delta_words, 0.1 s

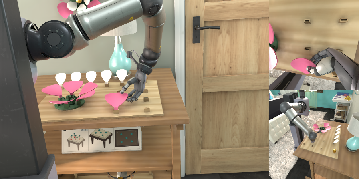R -68 379 964, -76 34 -56, 20 93 30, 17, tips 13 24 105, 18 54 105, 3 54 105, -11 55 102. Base. Camera 1237, -2 35 94, 100 7 0

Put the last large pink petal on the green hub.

R left 3 down 1 near 1 tipaway 0 open 1t500499500i500500500m500500500r500500500
